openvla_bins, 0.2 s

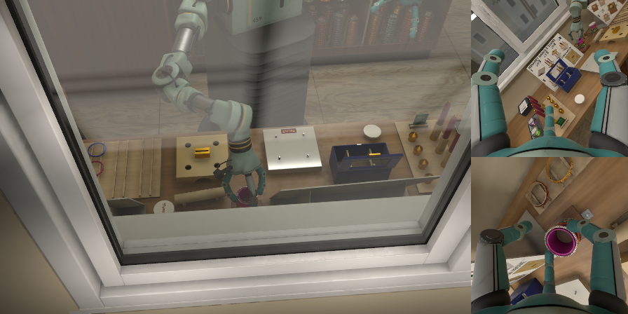R 37 110 1408, 16 89 43, -26 -38 89, 65, tips 0 -40 147, 35 19 147, -36 20 147. L 496 -433 1536, -47 74 -48, -86 -27 43, 142, tips 0 82 147, 71 -41 147, -71 -41 147. Base. Camera 1294, -2 -62 -78

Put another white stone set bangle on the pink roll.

128 134 135 128 128 128 89 128 128 128 128 128 128 129 127 128 128 128 128 128 128 128 255 128 128 128 128 128 128 128 128 128 128 128 128
